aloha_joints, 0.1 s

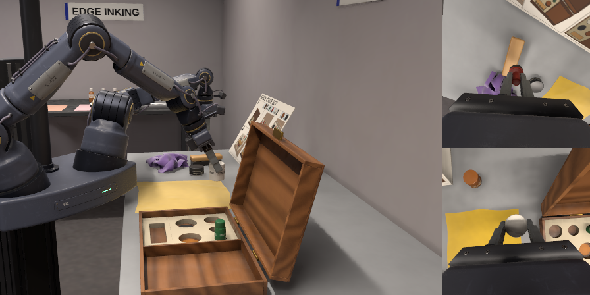R joints -51 63 10 80 -44 34 41, 401 291 989, 31 33 -89, 72 -69 0, 45. L joints 129 77 120 91 87 -107 -151, 86 655 985, 0 1 -100, 92 -39 0, 16. Torso joints 583. Base. Camera 1170 -789 1366, -55 80 -24, 82 57 1
[2.256, 1.349, 2.093, 1.590, 1.512, -1.868, -2.637, 0.15, -0.883, 1.102, 0.167, 1.388, -0.767, 0.599, 0.716, 0.41, 0.583, 0.000, 0.000, 0.000]

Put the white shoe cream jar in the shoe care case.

[2.200, 1.292, 2.027, 1.707, 1.590, -1.810, -2.532, 0.00, -0.875, 1.022, 0.131, 1.526, -0.788, 0.536, 0.763, 0.32, 0.583, 0.000, 0.000, 0.000]
